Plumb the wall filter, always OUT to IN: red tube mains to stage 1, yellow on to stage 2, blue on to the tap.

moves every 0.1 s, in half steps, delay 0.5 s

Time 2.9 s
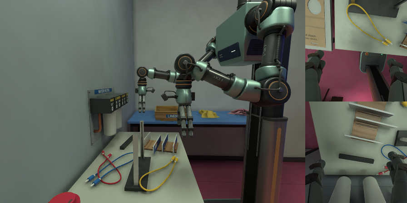C508 R483546492500600500501500400126t500425646i512574647m488574647e562491504 L529546388500600500499500600126t500575645i512426647m488426647e604513385

R502498502 L502498502
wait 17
R502496502t500501500i500499500m500499500 L502498502500502500500t500499500i500501500m500501500
R503482504500502500500t500509500i500491500m500491500 L498494500500508502500t500491500i500509500m500509500
R501466506498504500500t500512500i500488500m500488500 L492492500498518502500t500488500i500512500m500512500
R496454511495512503500t500511500i500489500m500489500 L484486499498532502500t500489500i500511500m500511500
R491450516493522504500t500508499i500490499m500490499 L478482502499544504500t500491500i500511500m500511500
R489456517491530504500t500507500i500489500m500489500 L474480501497552507500t500493500i500511500m500511500
R487466515489532504500t500506500i500489500m500489500 L471478500495556507500t500494500i500511500m500511500
R486474513487532507500t500506500i500488500m500488500 L471476500495558505500t500494500i500511500m500511500
R486476511488530511500t500507500i500489497m500489497 L472476502495558505500t500494499i500511497m500511497
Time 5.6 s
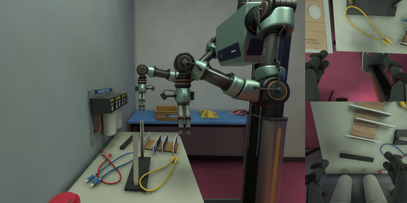C508 R482538493499600498495498400107t500437646i512561647m488561647e561491505 L526544388499600500517501599108t500563646i512438647m488438647e602513385

R487476509490530510500t500507500i500489493m500489493 L472476502495558505500t500493499i500511493m500511493
R491470508492530512500t500508500i500488487m500488487 L473474499493558506500t500492500i500512488m500512488
R495460507492532512500t500509498i500488486m500488486 L473472499493558506500t500491498i500513486m500513486
R502452508494532511500t500509494i500489490m500489490 L473474499493556504500t500491495i500511490m500511490
R509438513496532511500t500509491i500489495m500489495 L473474499491558504500t500491492i500511495m500511495
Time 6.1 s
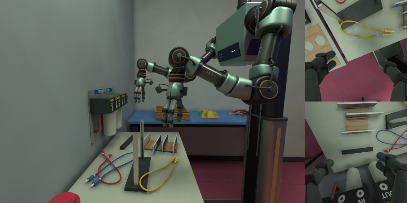C508 R478531496492599489469487406084t500445646i512546646m488546646e560492509 L519539388493600498560505580084t500554646i512453646m488453646e596512387

R515432515498530509500t500510488i500497499m500497499 L474474501491558504500t500490488i500503498m500503498
R522428518497530507500t500511489i500495500m500495500 L476472501491558504500t500489488i500505499m500505499
R525432521499528504500t500510492 L476470501491556504500t500490492
R522446520500522502500t500508496 L476470501489558504500t500493496i500503500m500503500
R516464517500514502500t500506499 L476472501489558504500t500494499
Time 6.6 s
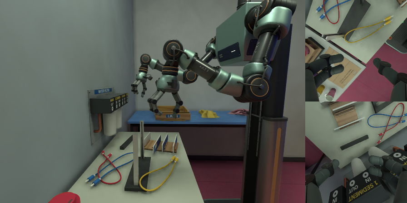C508 R477520498478597488445478419053t500459641i512528631m488528631e563494509 L511532388488599496592512538053t500541641i512471631m488471631e589510388

R508482511500508500500t500495503i500498499m500498499 L476472501488558502500t500505503
Rt500503500i500500499m500500499 L476470501486556503500t500497500
Ri500500499m500500499 L476468501486556503500
Rt500505498i500501500m500501500 L478470501486556503500
R504498501 L478468501484558503500
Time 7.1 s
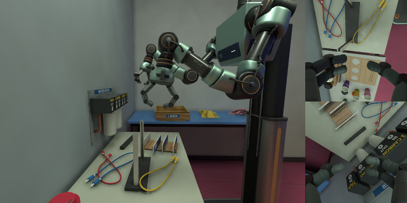C508 R482504503471595493430474434033t500473630i512524631m488524631e563494509 L502525388482598495596517479034t500527629i512476630m488476630e583507390

L478468502484558503500
L478466502484556501500
L480468502484556501500
L480468502484556501500
L480466502482556502500
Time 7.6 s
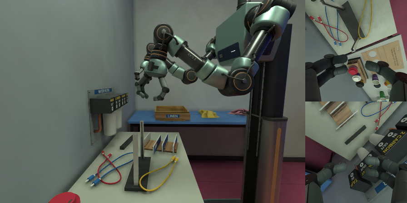C508 R481504503472596493429474435031t500475629i512523630m488523630e563494509 L496518388477597493575513435031t500525630i512476630m488476630e577504391

L482468502482552502500
L484472501484546501500
L490478500488534500500
L494482501492524500500
L498490502496512501500
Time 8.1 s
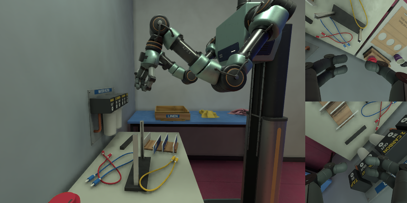C508 R482504503472596493429474435031t500475629i512524630m488524630e563494509 L490509388472596492532501405031t500525629i512476630m488476630e571500393

hold
hold
L502498502500500500500
hold
R502496502
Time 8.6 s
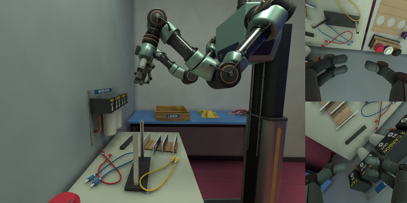C508 R482504503472596493429474435031t500475629i512524630m488524630e563494509 L486504388469595491504492400031t500525629i512476630m488476630e567497394

R505496503
hold
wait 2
B502503496
B508511483
L502500498 B516523466
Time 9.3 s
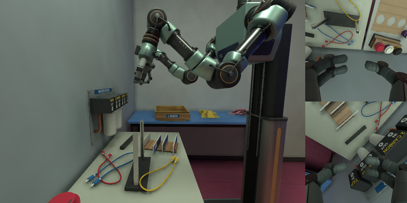C508 R482504504472596493429474435031t500475629i512524630m488524630e563494509 L486504388469595491504492400031t500525629i512476630m488476630e567498394

B524534451
B530540441
B533543435
B532542436
B528537444
B522530455
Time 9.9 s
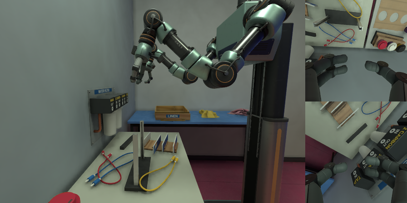C508 R482503509471596495425474440031t500475629i512524630m488524630e561494507 L478504394468595493497491400031t500525629i512476630m488476630e555497392

B514519471
B505507488
hold
hold
hold
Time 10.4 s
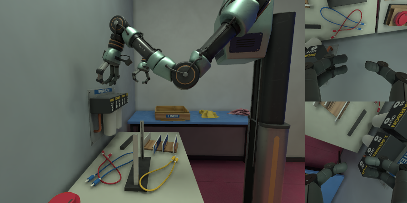C508 R476504521471596502412475459031t500475629i512524630m488524630e556494502 L445505409468595501474492404031t500525629i512476630m488476630e525498391

hold
hold
hold
hold
hold
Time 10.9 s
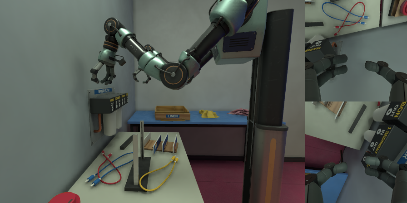C508 R478503523471596503412474461031t500475629i512524630m488524630e556494501 L445504412468595501472492405031t500525629i512476630m488476630e523498391

hold
hold
R500504500 L500504500
R500514500e498512502 L500514500e498512502
R502522500e496524503 L502522500e496524503
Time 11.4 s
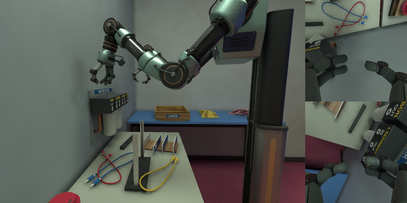C508 R477504522471596503412474461031t500475629i512524630m488524630e555494501 L443505412468595501472492404031t500525629i512476630m488476630e522498391

R504530501e496534503 L504530499e496534503
R504536501e498538502 L502536502e498538502
R504546499e502542502 L504546501e502542502
R502548500e502542500 L502548500e502542500
R502546500e500542502 L502544500e500542500
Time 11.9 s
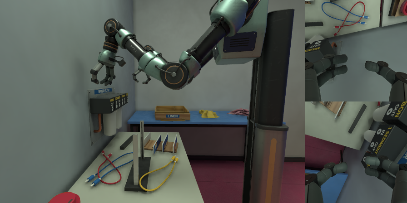C508 R477507522471596503412475461031t500475629i512524630m488524630e555497501 L444508412468595501472492404031t500525629i512476630m488476630e523500391

R502540500e498540502 L502540500e498540502
R502538500e498538502 L504538499e498540502
R502540500e498540502 L504540499e498540502
R502536500e496538503 L502536500e496538503
R502538502e498538502 L502538502e496538503
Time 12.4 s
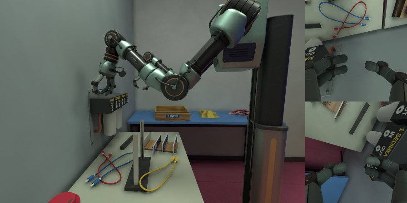C508 R477519523471596503412474461031t500475629i512524630m488524630e556509501 L444520412468595501472492404031t500525629i512476630m488476630e523512391

R502538502e498538502 L502538502e498538502
R504536499e498538502 L502536500e498538500
R504538499e498540500 L502538500e498540500
R502538500e498540502 L504538499e498540500
R502540500e498540502 L504540499e498540502
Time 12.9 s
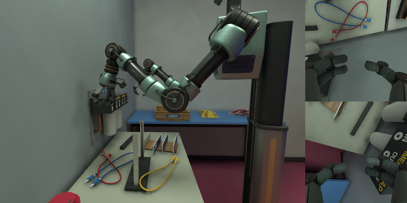C508 R477529523471596503412474461031t500475629i512524630m488524630e556520501 L444530412468595501472492404031t500525629i512476630m488476630e523523391

R502540502e498540502 L502540500e498540502
R502538502e498540502 L502538500e496538503
R502538500e498538502 L502536502e496538503
R502538500e498540500 L502538502e498540502
R502540500e498540500 L502540500e498540500
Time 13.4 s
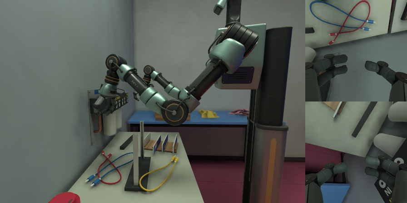C508 R477540523471596503412474461031t500475629i512524630m488524630e556531501 L444541412468595501472492404031t500525629i512476630m488476630e523534391

R502540500e498540502 L502538500e498540500
R504538499e498540502 L502538500e498540500
R502538500e498540502 L502538500e498540502
R502538500e498540502 L502538500e498540502
R502538500e498540502 L502536500e498540502
